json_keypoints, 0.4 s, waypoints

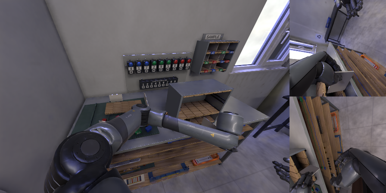R 626 -206 117, -16 98 -7, 16 -5 -99, 40, tips 17 19 124, 26 75 125, 6 75 125, -15 75 121. L 645 19 98, 30 40 -87, -82 58 -1, 0, tips 16 -39 123, 24 -54 125, 6 -54 125, -14 -43 56. Base. Head 45 33. Camera 114 62 549, 60 59 -54, 70 -71 0
{"right": {"points": [644.9, -324.4, 126.0, 621.0, -204.9, 147.1, 630.8, -207.6, 87.8], "thumb": [17.2, 18.5, 123.9], "index": [26.1, 75.3, 124.8], "middle": [5.6, 75.1, 124.7], "ring": [-15.1, 75.1, 121.1]}, "left": {"points": [609.5, -28.7, 202.3, 637.2, 25.2, 98.2, 653.5, 13.7, 98.5], "thumb": [16.2, -38.7, 123.4], "index": [24.1, -53.7, 124.6], "middle": [5.6, -53.7, 124.5], "ring": [-13.6, -42.8, 56.4]}, "base": [0.0, 0.0, 0.000], "head": [0.780, 0.575]}

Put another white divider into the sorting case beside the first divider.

{"right": {"points": [644.0, -324.6, 126.3, 620.1, -205.0, 147.1, 629.9, -207.7, 88.2], "thumb": [17.2, 18.3, 123.9], "index": [25.8, 75.4, 124.8], "ring": [-14.7, 75.1, 121.1]}, "left": {"points": [615.1, -20.9, 202.7, 642.5, 33.3, 98.7, 659.4, 21.5, 99.0], "thumb": [19.2, -57.5, 116.2], "index": [23.1, -43.1, 120.8], "middle": [5.6, -45.5, 120.4], "ring": [-13.3, -41.9, 56.3]}, "head": [0.777, 0.576]}
